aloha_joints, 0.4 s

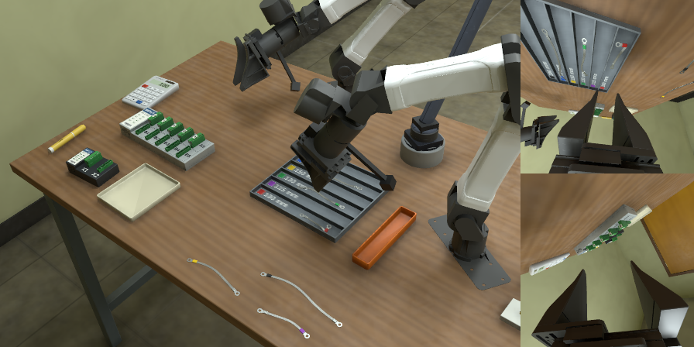R joints -14 -39 158 -5 69 11, 358 -304 114, 92 14 -37, -2 95 31, 75. L joints 30 -14 121 44 77 -21, 300 134 114, 30 -43 -85, 82 58 -1, 30. Camera 610 959 878, -17 -75 -64, -96 28 -8
[0.525, -0.243, 2.112, 0.765, 1.343, -0.370, 0.40, -0.250, -0.688, 2.757, -0.092, 1.196, 0.184, 1.00]

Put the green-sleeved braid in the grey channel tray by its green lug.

[0.507, -0.237, 2.096, 0.781, 1.332, -0.388, 0.40, -0.250, -0.688, 2.757, -0.092, 1.196, 0.184, 1.00]
